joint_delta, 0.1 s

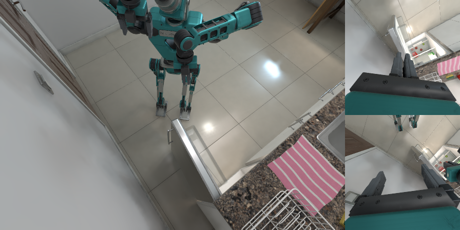R joints 158 20 -111 72 -31 115 -126, 329 -111 1389, 0 0 -100, 0 100 0, 94. L joints 148 22 -119 95 -51 89 -117, 415 111 1223, 16 14 -98, -9 99 13, 10. Torso joints 221. Camera 899 117 1919, -40 -6 -92, -15 99 1

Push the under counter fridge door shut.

R500501500501500499500500 L458460467504446433538490
